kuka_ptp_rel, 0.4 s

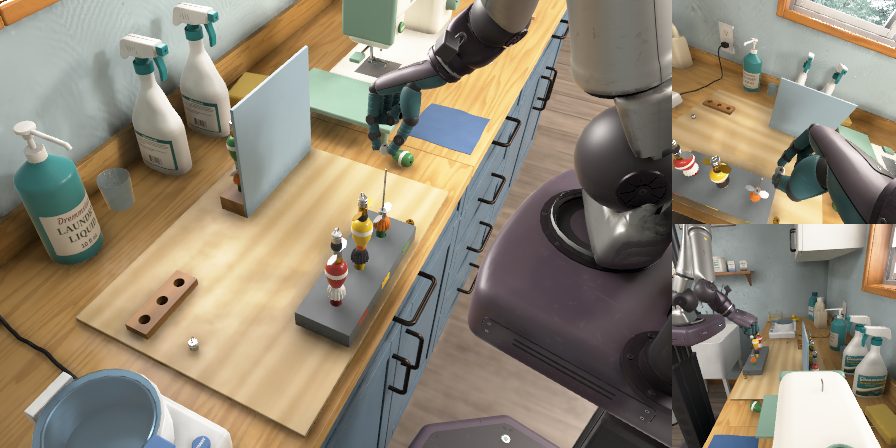R joints -27 22 -62 136 -93 -54 81, 385 -28 1084, -5 34 -94, 99 11 -2, 3, tips 15 33 125, 16 58 126, 6 44 67, -10 41 60, -22 41 54. Torso joints 815. Base. Camera 11 580 1608, 43 -57 -70, -79 -61 0

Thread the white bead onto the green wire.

PTP_REL {A1 0.29, A2 -0.31, A3 -0.07, A4 0.53, A5 -0.30, A6 -0.45, A7 -1.50}
GRIP(0.0)
